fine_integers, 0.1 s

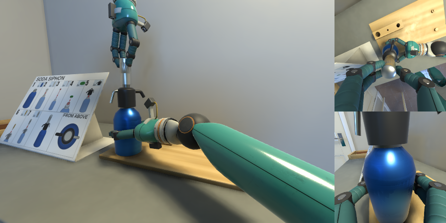R 512 312 79, 26 95 -17, 96 -27 1, 69, tips 0 -44 145, 12 42 146, -12 43 146. L 509 302 280, -1 3 -100, -39 -92 -2, 20, tips 0 18 144, 12 -19 146, -12 -19 146. Base. Head 23 8. Camera 187 36 197, 91 39 -15, 39 -92 0
51216,31166,7858,-15467,-11829,-13063,6918,0,-4393,14502,1151,4183,14599,-1152,4288,14639,50936,30180,28047,-30541,6209,194,1999,0,1764,14440,1152,-1948,14587,-1151,-1941,14573,0,0,0,4029,1458

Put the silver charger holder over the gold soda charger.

51228,31179,7863,-15478,-11835,-13038,5453,0,-1277,13851,1152,1670,14228,-1152,1712,14215,50818,30219,28048,-27964,13726,85,527,0,-876,13085,1152,257,13689,-1151,259,13675,-4,-3,0,4011,1455
